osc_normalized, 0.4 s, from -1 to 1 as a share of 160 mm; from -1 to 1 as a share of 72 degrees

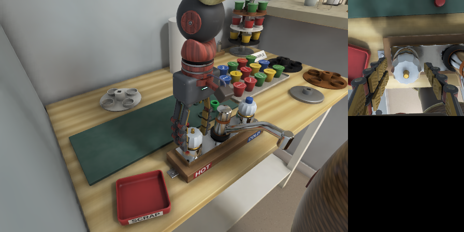R 445 195 115, 0 0 -100, -1 -100 0, 67. Camera 174 451 471, 63 -46 -62, -60 -80 -2

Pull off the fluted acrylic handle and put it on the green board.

[0.003, -0.004, -0.003, 0.000, 0.000, 0.000, 0.46]
